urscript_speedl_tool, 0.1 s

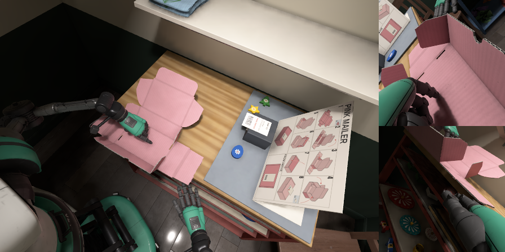R 35 869 96, -11 91 39, -24 -40 88, 30, tips 55 104 74, 27 144 97, 5 154 102, -18 145 98, -40 124 85. L -176 777 388, 8 99 15, -87 0 50, 72, tips 17 12 122, 16 -105 124, 6 -44 74, -10 -40 66, -21 -39 60. Base. Camera 1640, 5 87 50, 100 -6 0

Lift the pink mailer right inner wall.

speedl(in_tool([-0.043, 0.075, -0.047, -0.13, 0.03, -0.09]), a=5) # right
rq_move(174) # right
set_thumb([0.000, 0.000, 0.000]) # right
set_index([0.000, 0.000, 0.000]) # right
set_middle([0.000, 0.000, 0.000]) # right
set_ring([0.000, 0.000, 0.000]) # right
set_little([0.000, 0.000, 0.000]) # right
speedl(in_tool([0.000, 0.000, 0.000, 0.00, 0.00, 0.00]), a=5) # left
rq_move(103) # left
set_thumb([0.000, 0.000, 0.000]) # left
set_index([-0.001, -0.001, 0.010]) # left
set_middle([0.000, 0.000, 0.000]) # left
set_ring([0.000, 0.000, 0.000]) # left
set_little([0.000, 0.000, 0.000]) # left
set_base([0.000, 0.000, 0.00])
